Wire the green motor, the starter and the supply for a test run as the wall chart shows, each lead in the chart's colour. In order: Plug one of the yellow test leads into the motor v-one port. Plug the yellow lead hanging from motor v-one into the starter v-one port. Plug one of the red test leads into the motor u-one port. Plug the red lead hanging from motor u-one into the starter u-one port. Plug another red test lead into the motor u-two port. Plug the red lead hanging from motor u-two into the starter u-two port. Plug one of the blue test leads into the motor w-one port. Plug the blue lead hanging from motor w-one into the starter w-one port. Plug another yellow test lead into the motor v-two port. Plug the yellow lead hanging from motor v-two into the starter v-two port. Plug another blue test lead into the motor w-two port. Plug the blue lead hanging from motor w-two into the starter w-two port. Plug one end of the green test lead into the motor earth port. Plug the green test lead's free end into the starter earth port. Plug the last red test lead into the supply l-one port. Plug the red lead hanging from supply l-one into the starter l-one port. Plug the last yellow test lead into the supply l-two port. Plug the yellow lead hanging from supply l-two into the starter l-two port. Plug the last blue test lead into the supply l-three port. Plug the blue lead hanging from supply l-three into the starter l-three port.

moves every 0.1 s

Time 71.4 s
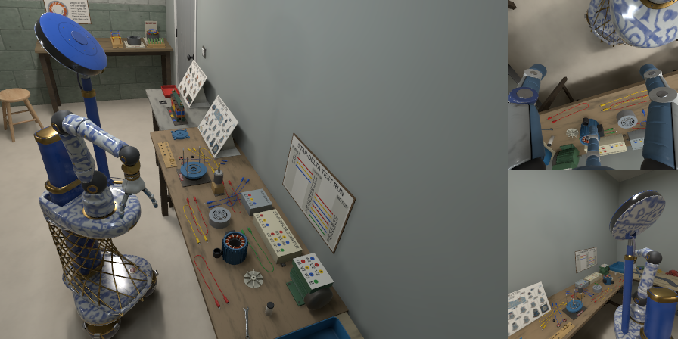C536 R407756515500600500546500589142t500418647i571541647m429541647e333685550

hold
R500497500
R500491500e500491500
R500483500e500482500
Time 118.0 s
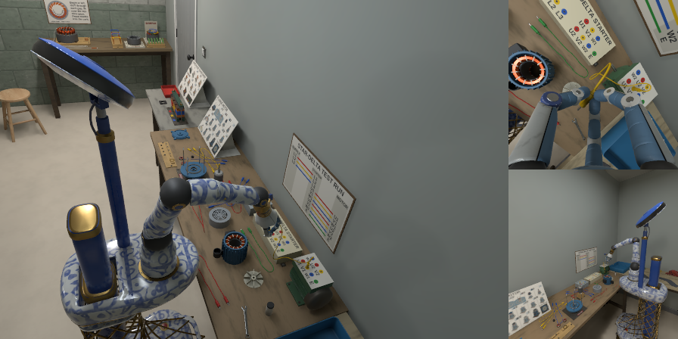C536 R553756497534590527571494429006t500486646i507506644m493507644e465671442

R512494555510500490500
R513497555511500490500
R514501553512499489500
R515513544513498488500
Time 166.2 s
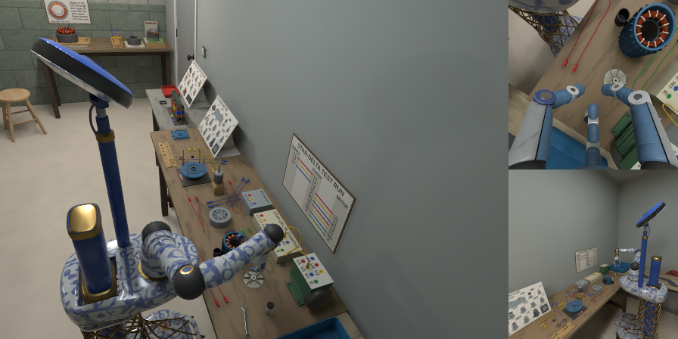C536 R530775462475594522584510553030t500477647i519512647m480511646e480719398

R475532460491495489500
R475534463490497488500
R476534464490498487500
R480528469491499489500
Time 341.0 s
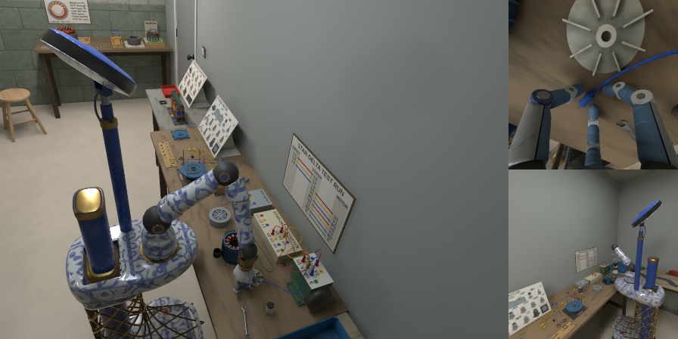C536 R529826470500600501551501414032t500476646i521512645m479513645e500693500

Rt500513495i485491493m515491493
R500511499t500518492i479488489m521487489
R501509498t500522489i477486484m523486484
R500508500t500519491i481488486m519488486e503505504
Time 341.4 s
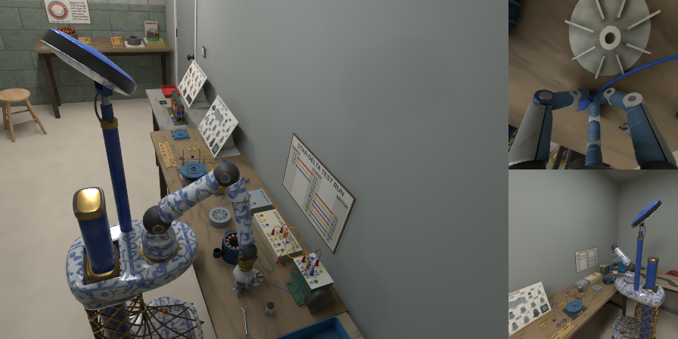C536 R528828471499600502551502414004t500485641i505505639m494506639e500694500

R500507500
R500506499t500518492
Rt500518492m517487486
Ri483488487
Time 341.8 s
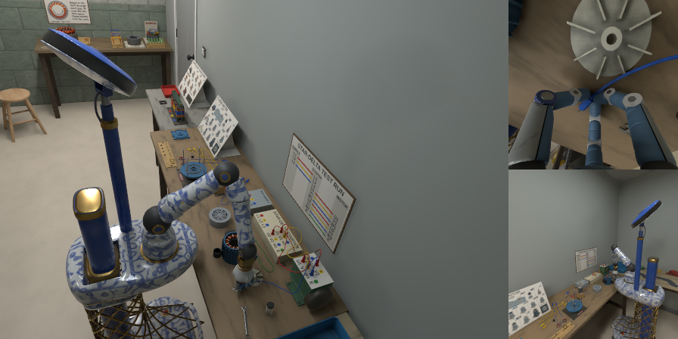C536 R528827472499600502551502414004t500486641i505505639m494507639e500694501

Ri484489489m516487488
Rt500516493i486489490m515488489
R501506498t500517492i485488488m516487488
R501500498t500519491i483487486m519486485
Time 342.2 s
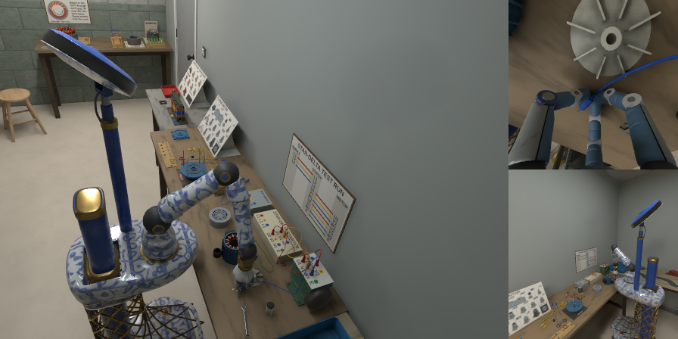C536 R528827472499600502551502414005t500486642i505506640m494507640e500694501

R501493498t500520490i482487485m519485484
R500487499m520485484
R500482500t500522487i481487485
R500479500
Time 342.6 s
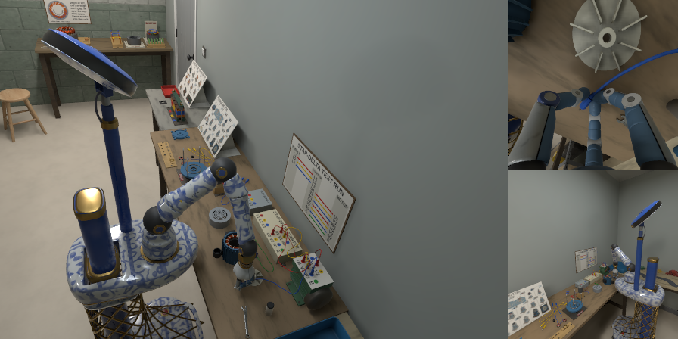C536 R528821471500600501551501414004t500486644i505505640m494507641e497691503

R500478500
R499485500t500523487i480486484m521485483
hold
hold
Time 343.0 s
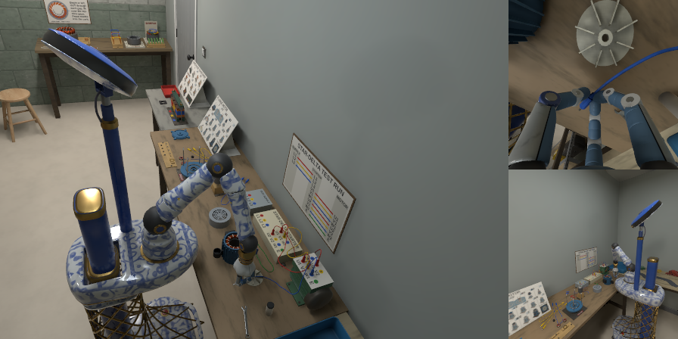C536 R528816471500600501551501414004t500486644i505505641m494507641e493688504

R501500500t500524486i479486483m522484482
hold
R500498500
R500487500501500499500
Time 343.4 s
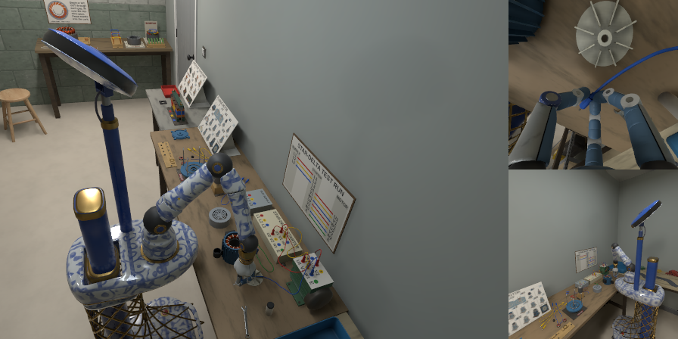C536 R528815471500600501551501414004t500486645i505505641m494507642e493688504

R500472500502498498500i480486483m521485482
R501458499506492493500
R503450499510486489500t500523487i481486484m520485483
R504446498511481485500
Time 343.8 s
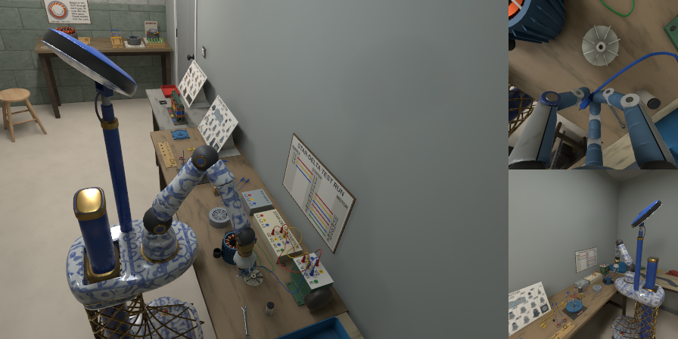C536 R529797471511599511563502422004t500486645i505505641m494507642e480676498

R504445499512479483500
R505446500511478481500
R507446501509479479500
R510449509506482479500
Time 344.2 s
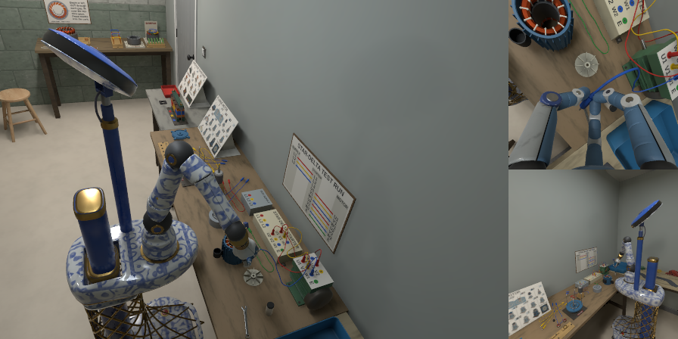C536 R532773472532590530582489444004t500486645i505505641m494507642e459667486

R514454518503486480500
R520464530497492483500
R524475539493498487500
R525484545491503490500
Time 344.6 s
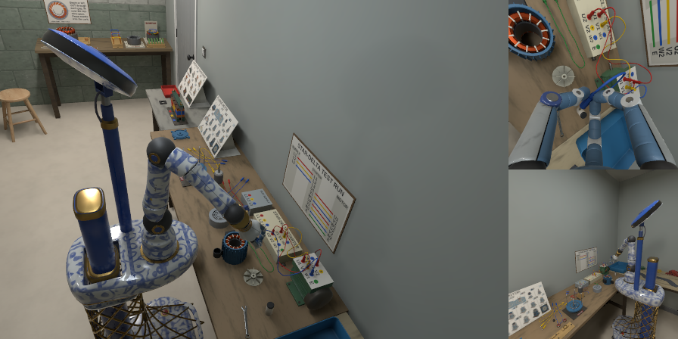C536 R540760483547583530583470453004t500486645i505505641m494507642e445664484

R525489546490506492500
R523492542491506493500
R520493536493505493500
R516494529494505494500
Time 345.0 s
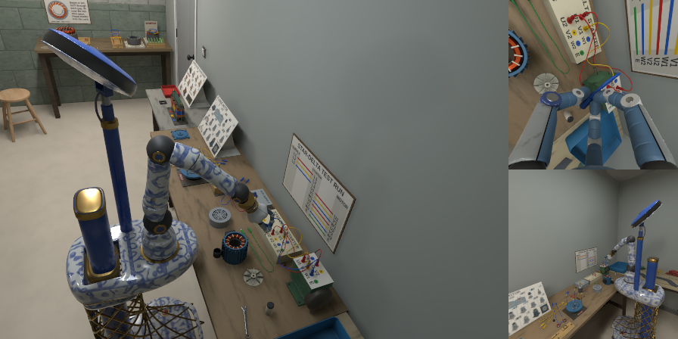C536 R550757499556581516576457452004t500486645i505505641m494507642e444664487

R514495526495504495500
R513496524496503496500
R512497523497503496500
R513498523498503495500
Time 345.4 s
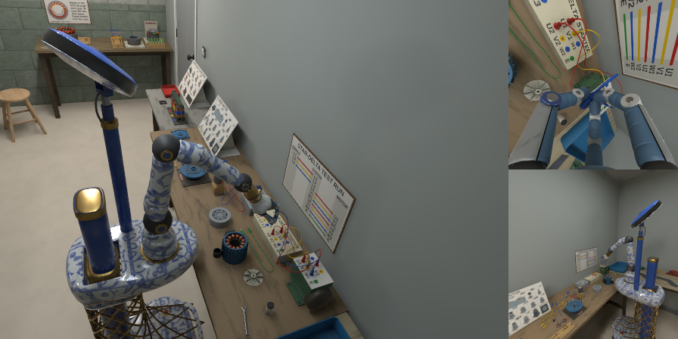C536 R556755511562578507570448451004t500486645i505505641m494507642e447664490

R516500525500504494500
R521509527507505493500
R525517527516504492500
R523523519522503493500
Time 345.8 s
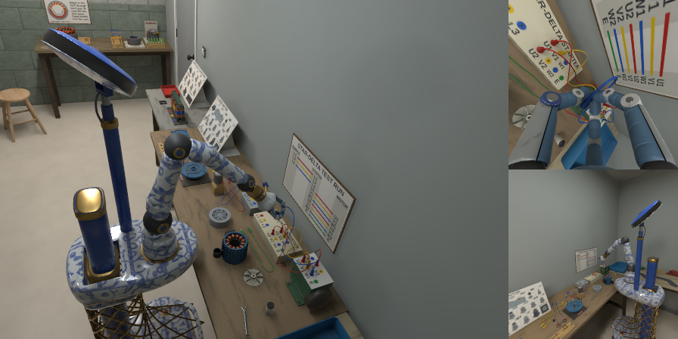C536 R565759522570570513562449440004t500486645i505505641m494507642e456666497

R519525509524502494500
R516526502526500495500e537511490
R514528501527499496500
R514529500529498497500
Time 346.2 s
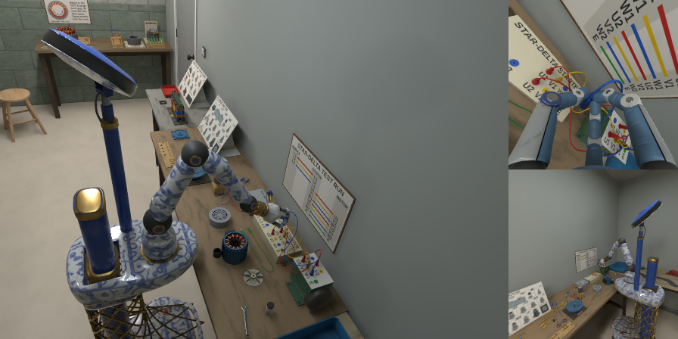C536 R572770525574557536559470425004t500486645i505505641m494507642e471671496

R515532502529496497500
R519535505528494496500
R522537508524493495500
R520542509517493494500
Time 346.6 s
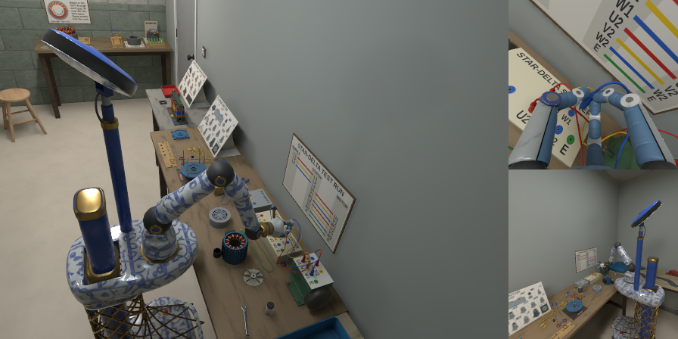C536 R580785529572536560565495424004t500486646i505505641m494507642e494687491

R516546508509494494500
R510541504504497496500
R504531501
R500517498
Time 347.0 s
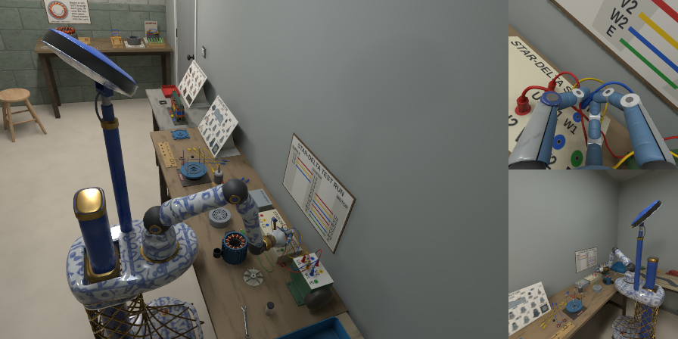C536 R583800531570529565569496427004t500486646i505505641m494507642e509705489

R500506498500500499500
hold
hold
hold
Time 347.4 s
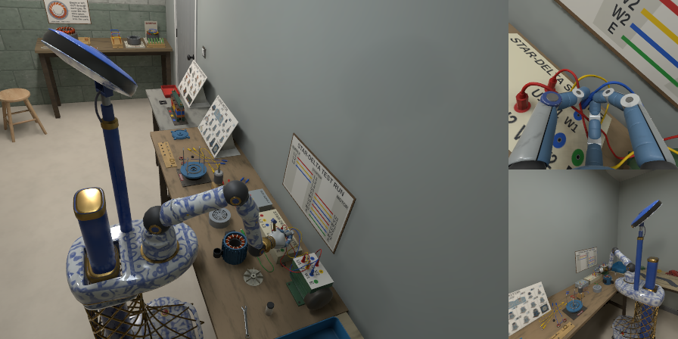C536 R583801531570529565569496427004t500486646i505505641m494507642e510706489

hold
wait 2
R501502497499501503500
R501504495499501505500
R501505496499501504500
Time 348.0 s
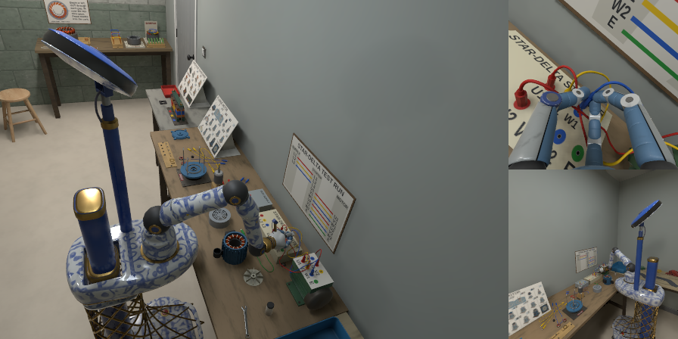C536 R584802529570532564568498427004t500486646i505505641m494507642e509706489

R501504498
R500502500
hold
R500500500
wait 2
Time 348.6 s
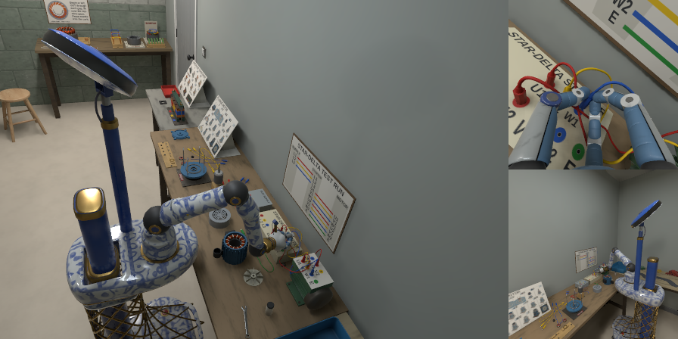C536 R584803529570533563568498426004t500486646i505505641m494507642e510706489

R500501500501499498500
R499503501502499495500
R500504501
R501503500
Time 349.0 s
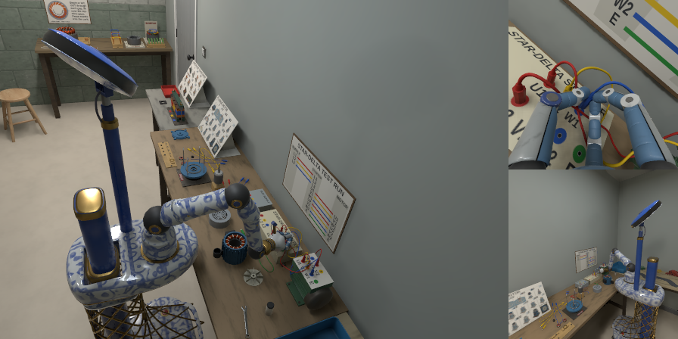C536 R584804530571529565568496427004t500486646i505505641m494507642e511709488

R501502500
R500502500
R500502501
R500502500
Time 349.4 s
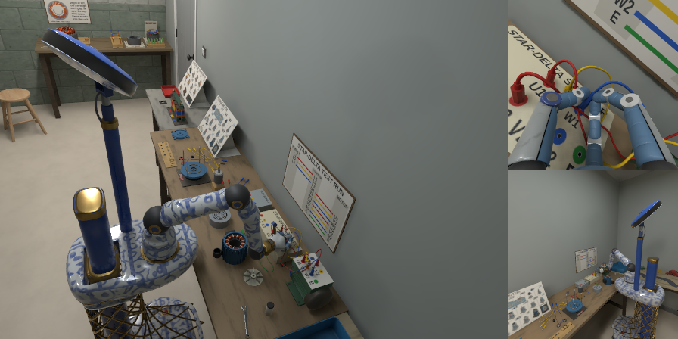C536 R584805530571529565568496427004t500486646i505505641m494507642e512710488

R500502500
hold
hold
R499503499498500502500t500525484i478486482m522484481
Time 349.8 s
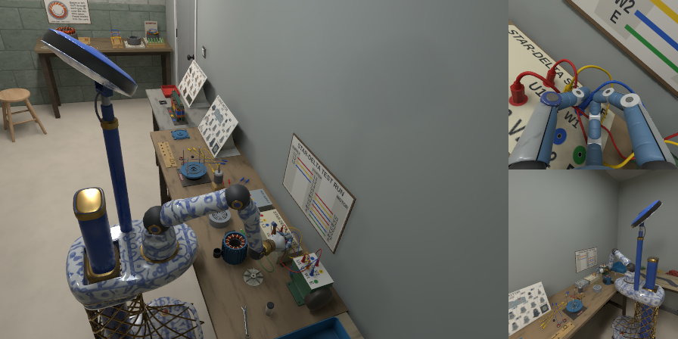C536 R584805530571529565568496427004t500486646i505505641m495506642e512710488

R498505498495500505500
R497506497494500507500t500526484i478485481
R497507497494500507500e495491508
R499506497495500505500m523483480
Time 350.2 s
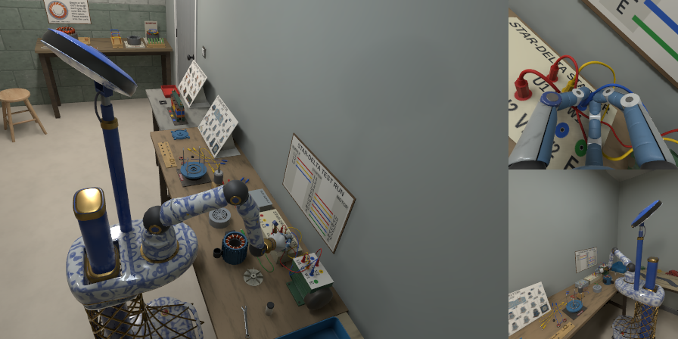C536 R583807529568539562569497427003t500486646i505505641m495506642e510707490

R499508498
hold
hold
hold
hold
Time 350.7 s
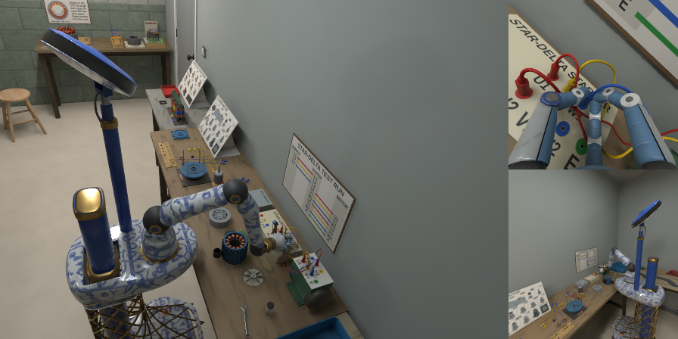C536 R583807529567540562569496427003t500486646i506504642m496506642e510706491

Re501501491
Re501502474
R499506498e501504461
R499506499e501507456
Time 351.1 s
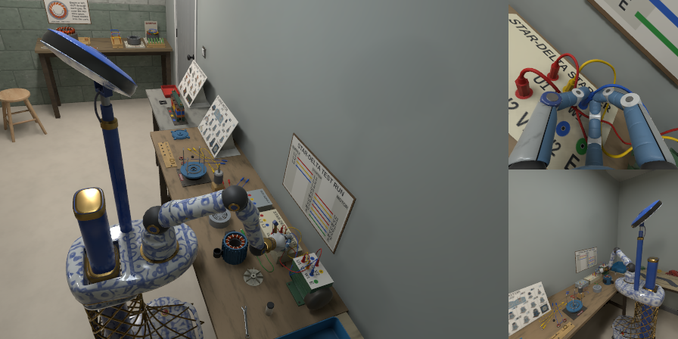C536 R583807529568540561568496427003t500486646i506504642m496506642e510707482

Re500510456
R500506499498499501500e498513455
Re497517456
R499505499e497521458
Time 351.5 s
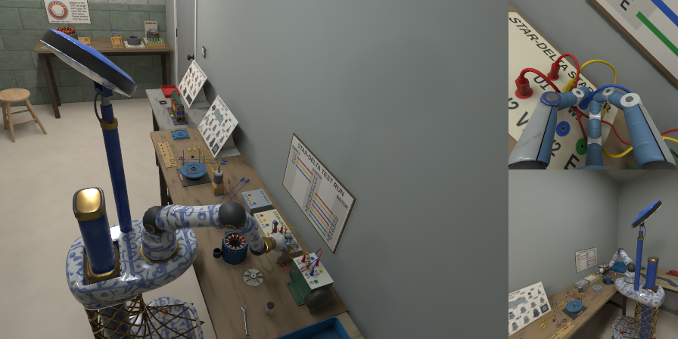C536 R583807529568541561568496427003t500486646i506504642m496506642e509711464

R500503499t500525485i478487483m520485482e496518466
R501500500t500514492i489493493m509491492e497509482
R501498501495499503500t500501499i504502502m495500502
R501497502486497509500t500495501i511505505m488503504
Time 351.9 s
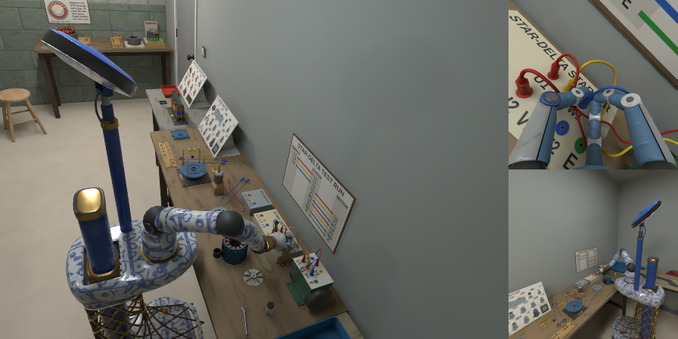C536 R583807529565547560569495428007t500484646i507506643m493507643e507713456

R501496502479496514500t500495501i513505505m487503504
R500495502476496517500t500495501i512505504m487503504
R501494501475495518500t500496501i509504503m491502503
R502493501475494518500
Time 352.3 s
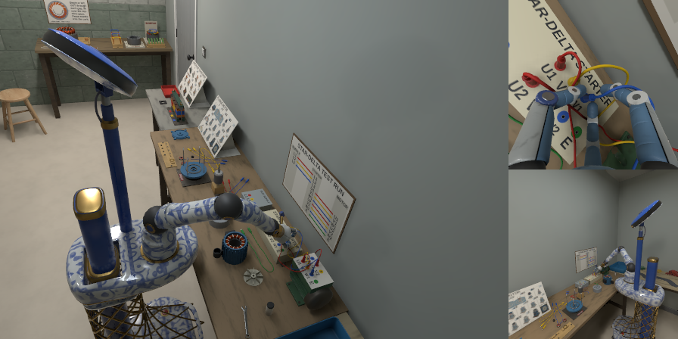C536 R583806529549574546575490435026t500480647i518510647m480510647e504702466

R503494501476494518500m501500500
R502494502477494518500t500501500m504499499
R502495502478494519500i501500500
R502495503478493519500
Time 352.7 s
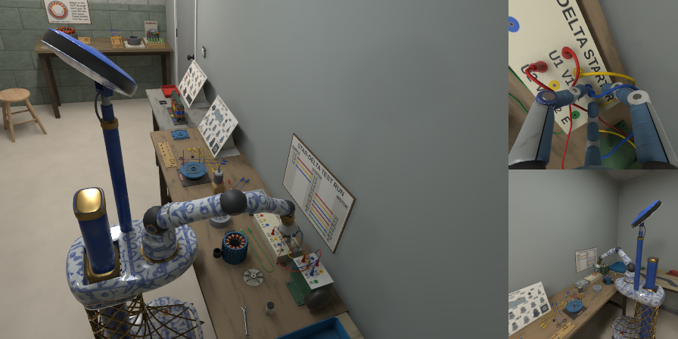C536 R583804529524595522583492445027t500479647i520511648m482510647e508706475

R502496503482494516500i500499499
R501497502490497509500i500499499
hold
Ri501500500
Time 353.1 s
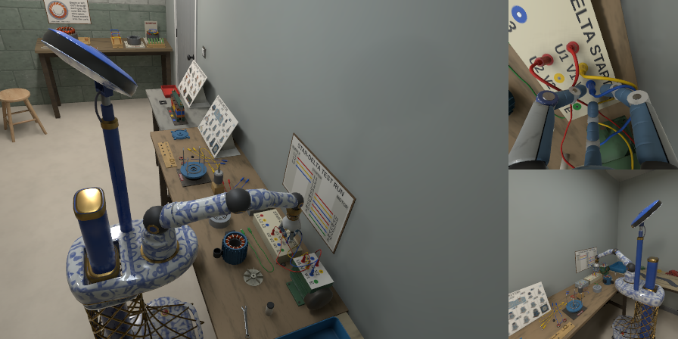C536 R582803529508599508587497450025t500480647i518510646m482510647e512711484

R500500501499500500500i500500501
hold
hold
hold
Rt500505500i496498500m504498500
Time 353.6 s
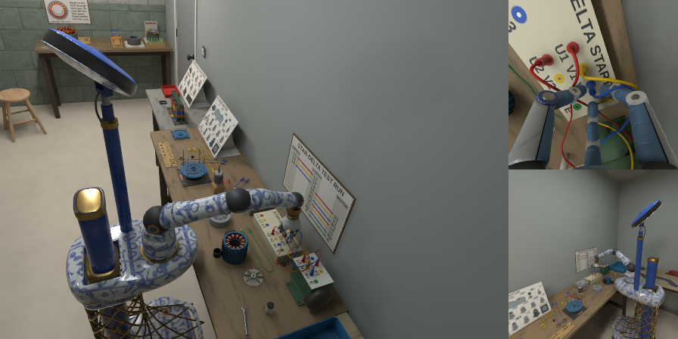C536 R582803529508599507587497450024t500480647i517510647m482510647e513712485

Rt500506500i495497500m505497500
Rt500506500i495497500m505497500
Rt500506499i495497499m506497499
Rt500505498i494496497m506497497
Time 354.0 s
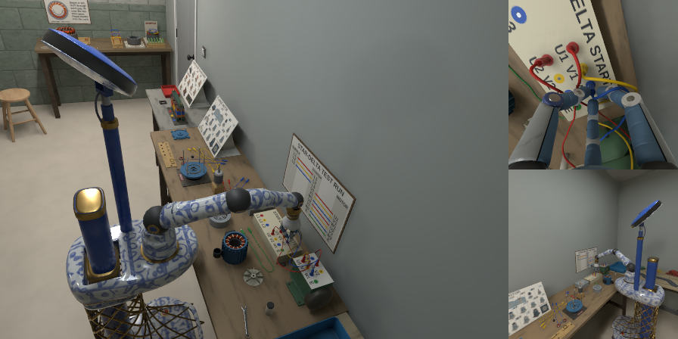C536 R582803529508599507587496450011t500487647i512507647m488506647e513712485

Rt500513493i483490490m517491490
Rt500520488i476486482m524486482
Rt500519488i477486482m522488483
Rt500515492i481489487m517490488
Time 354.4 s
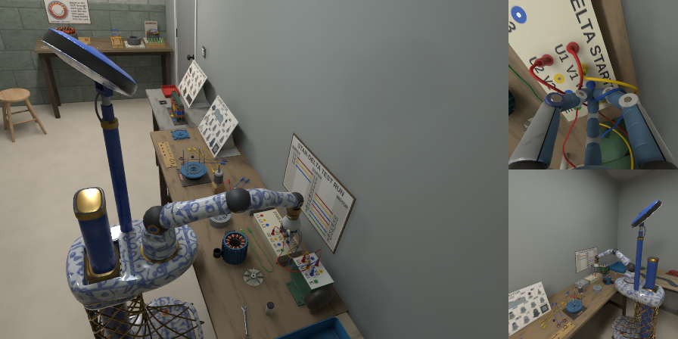C536 R582804529508599507587497450001t500491645i507504645m494503644e513712485

R499498501t500512494i484491490m514492491
R498498502
R498502502i485491490m513492491
R499506500t500511494m513493492
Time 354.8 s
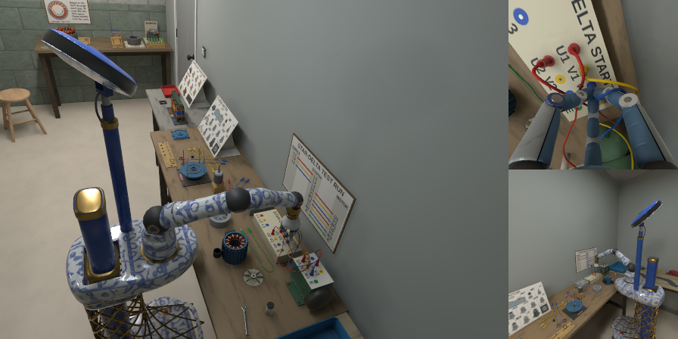C536 R582803530508599507587496450001t500491645i508505645m494504644e512711485

R500509500i485491491
R500512500t500512494i484491490m514492491
R500514500t500513493i483490489m515491490
R500514500i483490488m515491489
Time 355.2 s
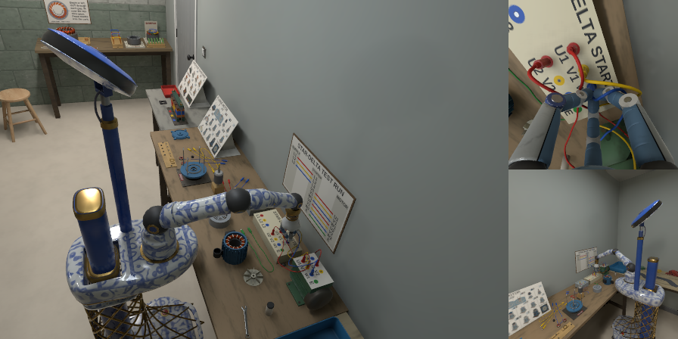C536 R582805529508599507587496450001t500491645i508505645m494504644e513712485

R499512501m515491490
hold
R500512501t500514492i481489488m516490489
Rt500515491i480488486m517489487
R500510501t500514492i481489487m516490488
R500505500t500506496i490494493m508495494
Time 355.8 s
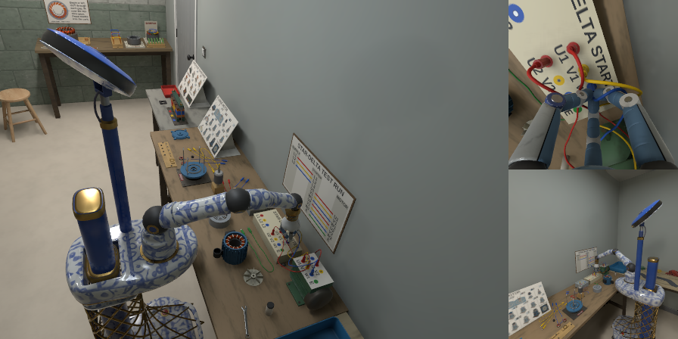C536 R582805529509599507587496450001t500491645i508505645m494504644e513712485

R500496500t500493500i504502499m494503500e500500496
R500483499t500486502i512506502m487507503
R498468500t500486502i513507502m485508503
R493456506499498500500t500491502i513507503m490505503
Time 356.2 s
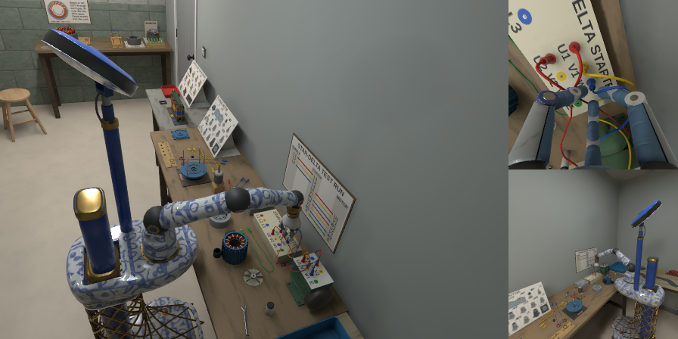C536 R582801529508599507587496450017t500482646i513508645m487508645e511709484

R487454515498495501500t500498500i509504502m496502501
R478462527497491502500i504502501
R471474537496488503500i499499500
R467483544496487504500i497498499e495495523
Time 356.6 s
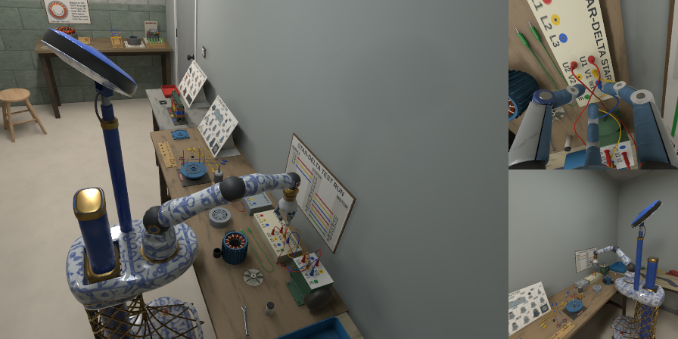C536 R573783539506600504592496461032t500477646i523513647m480511647e506701490

R467487545496487505500e497499524
R466489545497487504500e497500526
R466490545497487504500e496501527
R465490546498487503500e495502527
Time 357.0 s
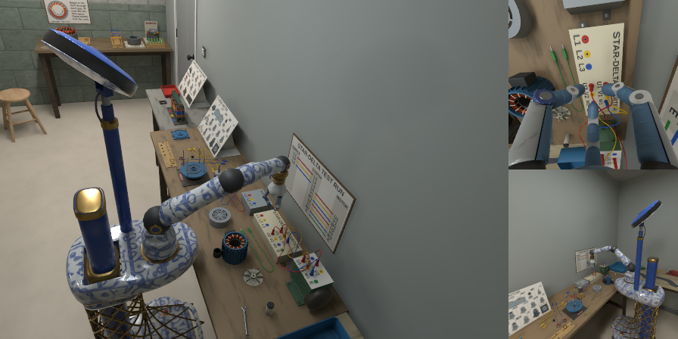C536 R559778559500600499598500479030t500477646i520511646m480511647e505700500

R466489546499488503500
R466489545499488503500
R466489545499488503500
R466490545499488503500
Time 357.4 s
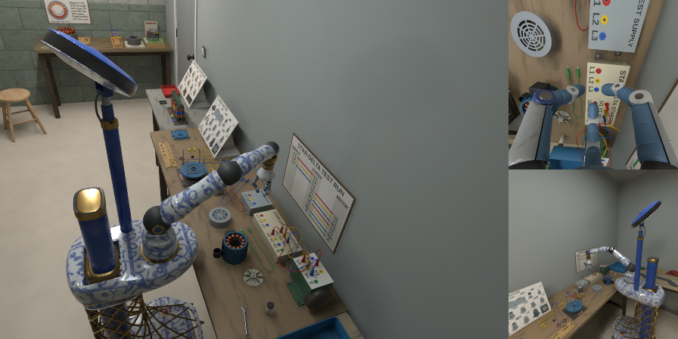C536 R545773578496600497600504497030t500477646i520511646m480511647e501701513

R466489545500488503500
R466489545500488502500
R465489545501487501500e488511533
R465489546502486499500e486510532
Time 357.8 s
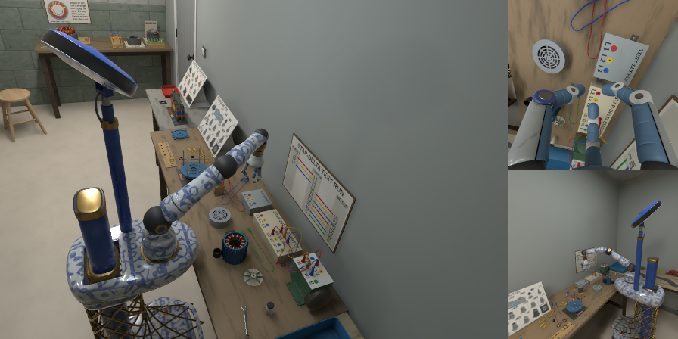C536 R532769595493600496599507513030t500477646i520511646m480511647e497705527

R466490545502485498500
R466490545503484497500
R467490543503485497500
R473491534503488497500
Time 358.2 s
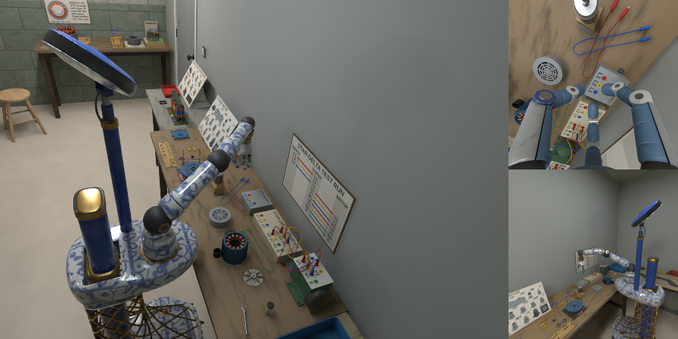C536 R516764616498600498593503537030t500477646i520511646m480511647e487710542

R482494523502491498500
R492497511
hold
R500500500
